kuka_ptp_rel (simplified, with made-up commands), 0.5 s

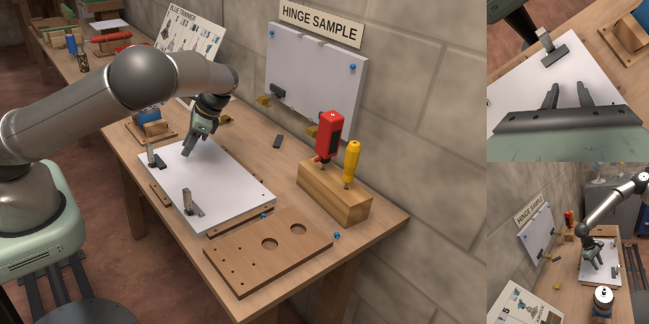R joints 52 58 70 107 -35 75 -116, 450 19 52, -40 24 -88, 51 86 1, 35. Torso joints 450. Camera 90 -778 624, 46 67 -58, 83 -56 1

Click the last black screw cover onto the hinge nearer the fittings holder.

PTP_REL {A1 -2.64, A2 -1.96, A3 -7.77, A4 -10.81, A5 5.07, A6 -13.04, A7 26.35}
GRIP(33.8)
